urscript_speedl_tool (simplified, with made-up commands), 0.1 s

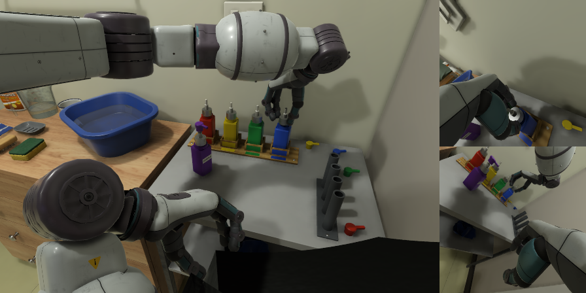R -19 395 248, 35 92 -17, 68 -13 72, 50, tips 22 23 154, 30 93 155, 6 93 154. L 192 365 696, 3 100 -1, 61 -3 -79, 36, tips 20 -29 153, 30 -85 155, 6 -85 155. Base. Camera 1306, -1 57 82, 100 2 0

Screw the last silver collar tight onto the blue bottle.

right: speedl(in_tool([0.000, 0.000, 0.000, 0.00, 0.00, 0.00]), a=5)
right: rq_move(148)
right: set_thumb([0.000, 0.000, 0.000])
right: set_index([0.000, 0.000, 0.000])
right: set_middle([0.000, 0.000, 0.000])
left: speedl(in_tool([-0.005, -0.002, 0.000, 0.01, -0.02, -1.57]), a=5)
left: rq_move(184)
left: set_thumb([0.000, 0.000, 0.000])
left: set_index([0.000, 0.000, 0.000])
left: set_middle([0.000, 0.000, 0.000])
set_base([0.000, 0.000, 0.00])
